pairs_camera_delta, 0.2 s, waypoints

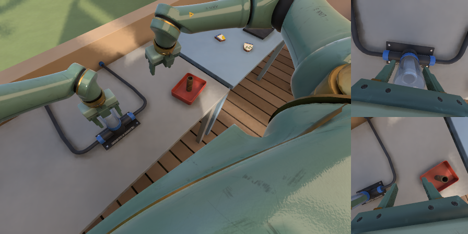R -57 -192 588, -18 24 96, 83 -48 27, 64. L -254 7 586, 0 50 86, 77 -55 32, 72. Base. Camera 1373, 0 -50 -87

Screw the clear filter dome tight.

R: position x=+0 y=+1 z=-1 rotation rx=+0.1 ry=-0.2 rz=-0.5 | L: position x=+1 y=+0 z=+0 rotation rx=-0.5 ry=-14.2 rz=-24.7 | base forward=+0 left=+0 turn_left=+0.0
